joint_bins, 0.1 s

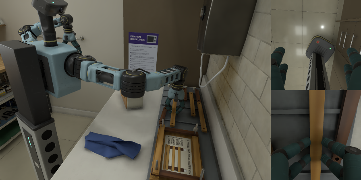R joints 78 94 -83 90 -89 85 61, 382 -560 34, 0 0 -100, -43 90 0, 15, tips 19 -15 129, 19 16 130, -19 15 130, -19 -16 130. L joints 128 75 -95 129 -61 107 -3, 323 260 222, 0 0 -100, 48 -88 0, 112, tips 19 66 131, 19 -66 131, -19 -66 131, -19 66 131. Torso joints 692. Base. Camera -402 -896 563, 71 55 -45, 62 -79 2

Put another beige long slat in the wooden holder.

129 137 131 130 130 133 121 1 128 128 128 128 128 128 128 128 128 128 128 128 128 128 128 128 128 128 128 255 128 128 128 128 128 128 128 128 128 128 128 128 128 128 128 128
